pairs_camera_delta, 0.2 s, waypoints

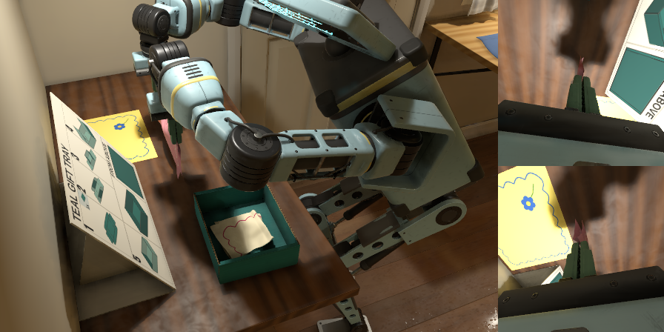R -246 -197 1277, -4 76 65, 94 -19 28, 2. L -176 -68 1127, -3 77 64, -94 19 -27, 2. Base. Camera 823, 2 -76 -65

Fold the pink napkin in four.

R: position x=+5 y=+6 z=+7 rotation rx=-0.4 ry=-0.9 rz=+1.1 grip=-2 | L: position x=+5 y=+6 z=+8 rotation rx=-0.4 ry=-0.9 rz=+1.1 grip=+1 | base forward=+0 left=+0 turn_left=+0.0
